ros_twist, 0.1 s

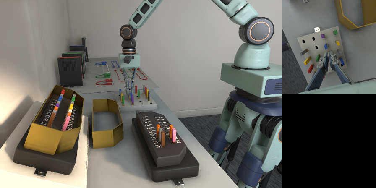R 511 -220 67, 1 0 -100, 100 -1 1, 7. Base. Camera 675 810 394, -20 -93 -31, -98 21 -1

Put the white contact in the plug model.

twist: {linear: {x: 0.001, y: 0.000, z: 0.094}, angular: {x: 0.00, y: 0.00, z: 0.00}}
gripper: {position: 0.000}
cmd_vel: {linear: {x: 0.000, y: 0.000}, angular: {z: 0.00}}
